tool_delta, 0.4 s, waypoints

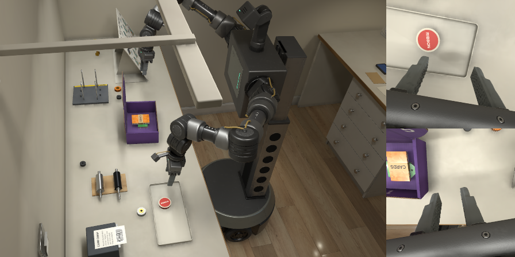R -178 1140 1619, -12 98 -13, -37 7 92, 31. L -11 1215 983, -16 99 -2, -14 0 99, 66. Base. Camera 1341, 5 69 72, 100 -7 0

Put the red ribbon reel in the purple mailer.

R500500500 L501448538500499500500 B500500500
